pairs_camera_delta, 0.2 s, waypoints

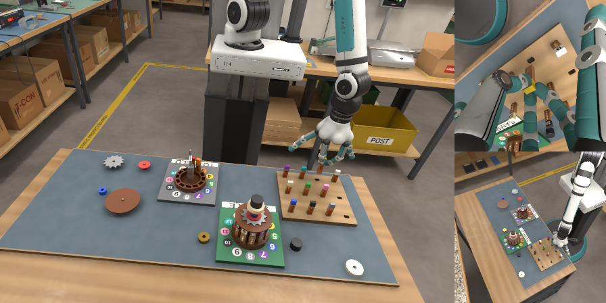R 305 25 882, -8 79 60, -6 60 -80, 6, tips 0 -11 146, 96 -31 142, 7 9 146, -6 9 146, -101 -33 139. Base. Camera 639, 8 -79 -60

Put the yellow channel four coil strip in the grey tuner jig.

position x=-21 y=-30 z=-25 rotation rx=-0.3 ry=+3.1 rz=+2.5 grip=-6 thumb thumb_x=+0 thumb_y=+12 thumb_z=-8 index index_x=+4 index_y=-1 index_z=-3 middle middle_x=-6 middle_y=-9 middle_z=-6 ring ring_x=+6 ring_y=-10 ring_z=-6 little little_x=+6 little_y=+2 little_z=+4 | base forward=+0 left=+0 turn_left=+0.0
